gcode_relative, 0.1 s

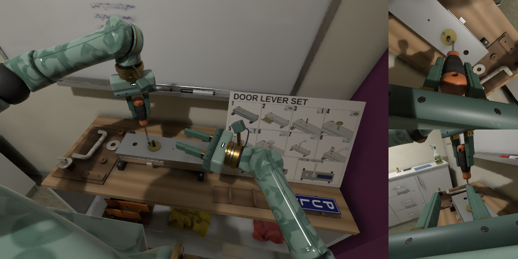R 436 -129 223, 25 97 -1, 97 -25 3, 44. L 515 23 239, 0 0 -100, -48 88 0, 32. Base. Camera 105 -202 584, 72 10 -69, 15 -99 1

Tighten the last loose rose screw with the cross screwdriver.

T2 G91 G1 X0.2 Y-0.4 Z0.0 A-0.1 B0.0 C-12.4 S0.0
